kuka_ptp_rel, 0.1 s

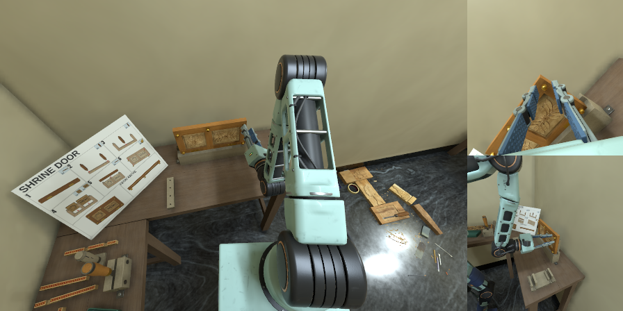R joints 3 64 2 134 -15 -104 -146, 563 53 207, 98 21 -6, 12 -76 -64, 31. Torso joints 427. Base. Camera -6 134 795, 60 -2 -80, -3 -100 0

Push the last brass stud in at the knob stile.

PTP_REL {A1 0.71, A2 -0.36, A3 -1.23, A4 1.40, A5 -1.44, A6 -1.18, A7 0.58}
GRIP(59.7)
